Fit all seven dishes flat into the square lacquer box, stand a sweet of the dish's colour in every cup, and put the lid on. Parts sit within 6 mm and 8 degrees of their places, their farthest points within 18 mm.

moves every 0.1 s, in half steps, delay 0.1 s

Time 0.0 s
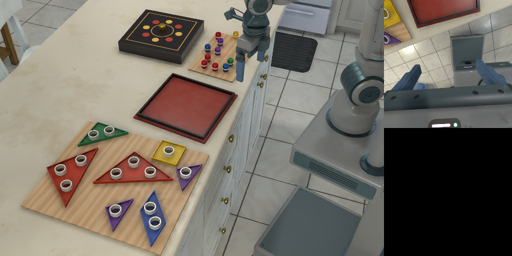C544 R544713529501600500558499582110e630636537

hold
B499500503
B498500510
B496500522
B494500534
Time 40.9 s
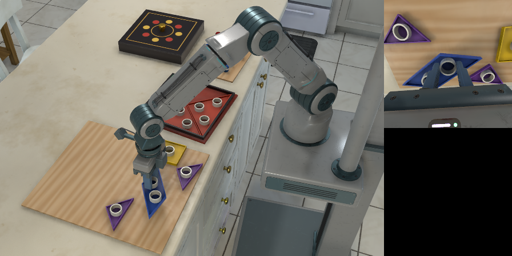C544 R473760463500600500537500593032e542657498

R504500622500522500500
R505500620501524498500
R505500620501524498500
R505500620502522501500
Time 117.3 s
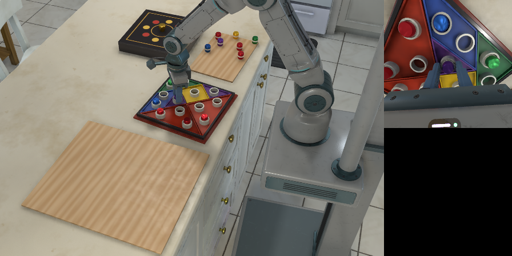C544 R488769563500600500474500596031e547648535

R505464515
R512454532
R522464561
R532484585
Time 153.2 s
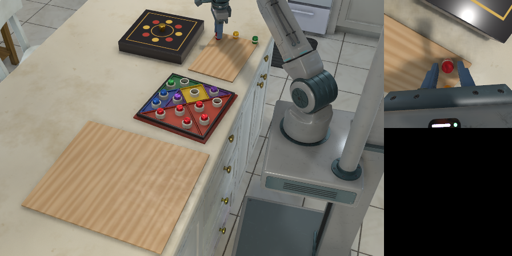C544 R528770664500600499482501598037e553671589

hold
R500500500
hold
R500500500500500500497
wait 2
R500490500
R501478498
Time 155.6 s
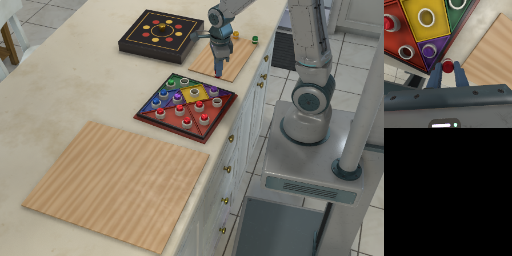C544 R524758578500600500482500598023e576638537

R496508407
R497512436
R498514467
R498512487
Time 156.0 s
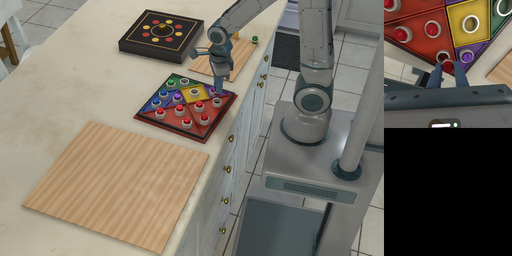C544 R523760560500600501482500598023e578637533

R498508499
hold
hold
hold
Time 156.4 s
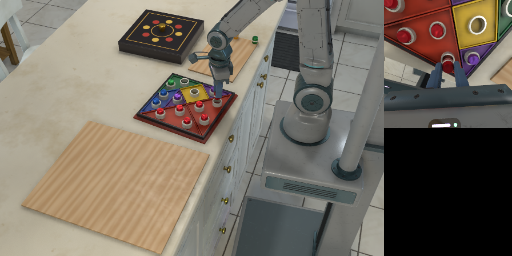C544 R523761559500600500482500598023e577637534

R498506499
R498512499
R500518500
R500522500
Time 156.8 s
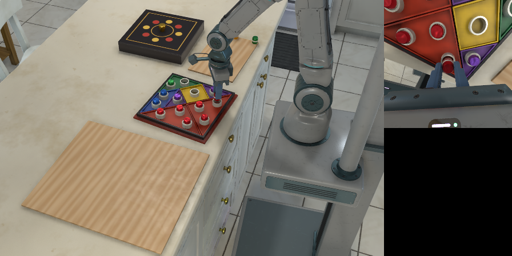C544 R523763559500600500482500598023e576637534

R500522500
R500518500
R500514500
R500510500
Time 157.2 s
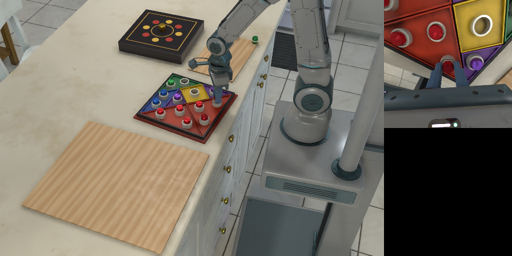C544 R523768559500600500482500598023e571639535

hold
hold
hold
R500500500500500500508
hold
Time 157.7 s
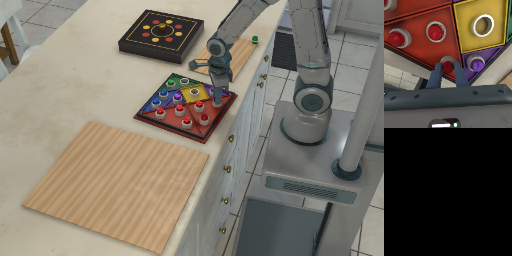C544 R523768559500600500482500598023e571639535

hold
hold
R500494500
R502486501
R503472511500500500506
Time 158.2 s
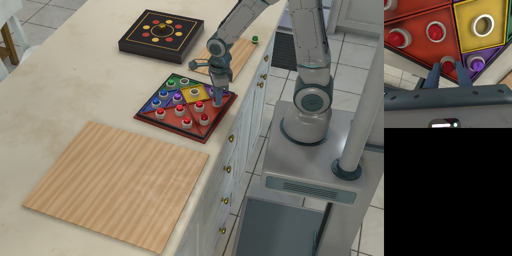C544 R523768559500600500482500598031e572638535

R506458529
R513460558
R522478591
R525494613
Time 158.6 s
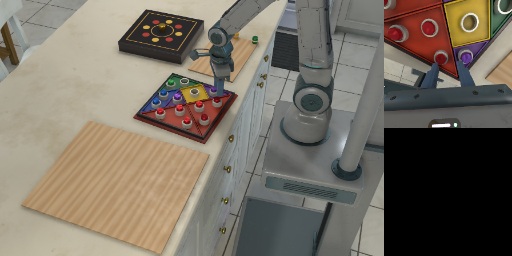C544 R525760568500600500482500598037e577637536

R527498626
R527498629
R530500628
R530500628
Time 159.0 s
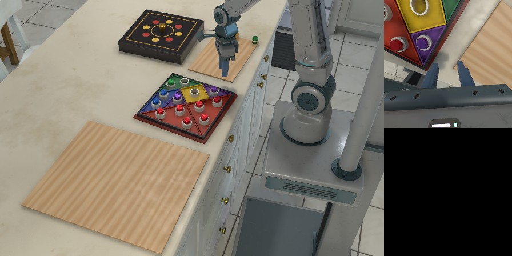C544 R531759595500600499482501598037e570640546

R527500629
R527500629
R528500627e473534567
R530498628e476538569
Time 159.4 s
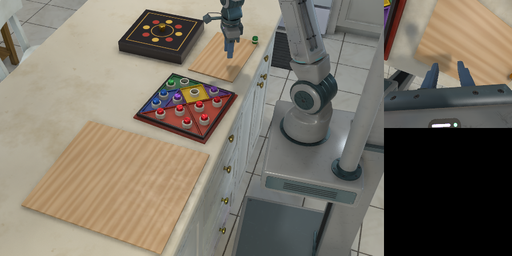C544 R537760623500600499482501598037e564647561

R528498627
R528500627
R528502624
R522508605
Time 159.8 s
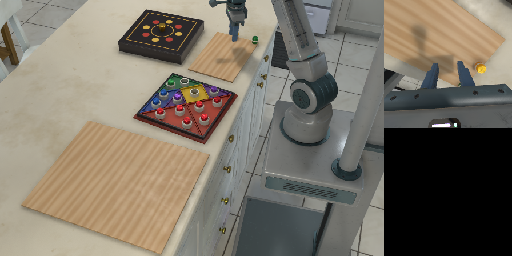C544 R542760647500600499482501598037e561654574

R516520576
R510526547
R504522521
R500514504
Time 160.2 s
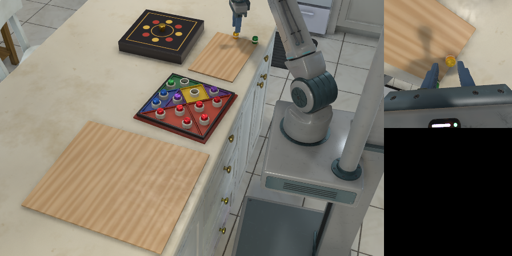C544 R546764665500600499482501598037e561665588

hold
hold
hold
R502510501
R502520501
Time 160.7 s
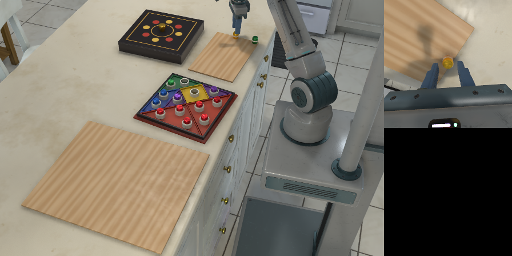C544 R546765665500600499482501598037e561666588

R500524500
R500518500
hold
hold
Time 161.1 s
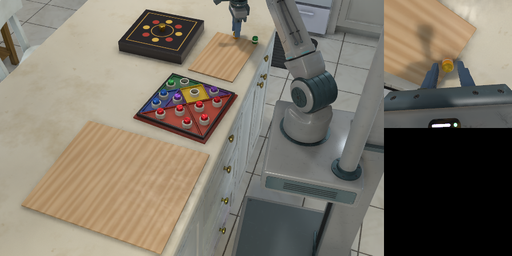C544 R546770665500600499482501598037e560667590

R501500498502500501484
hold
R500500500
hold
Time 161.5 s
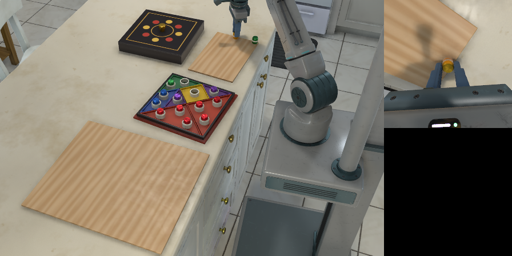C544 R546770665500600500482500598023e560667589

hold
R500500500500500500497
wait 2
R500492500
R499480497
R496458491
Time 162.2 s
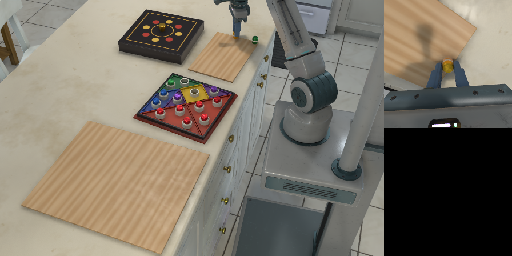C544 R546769665500600500482500598023e561666589

R491444476
R477454448
R461474420
R449490399e485458429
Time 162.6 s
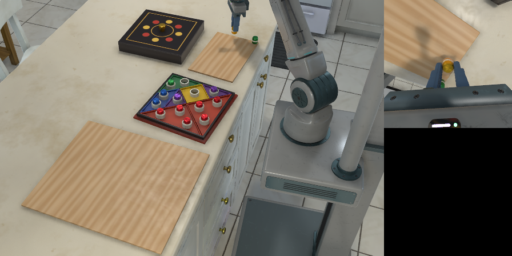C544 R541759655499600500482500598023e561658579

R448496387498500499500
R445500383
R445500383
R445500383
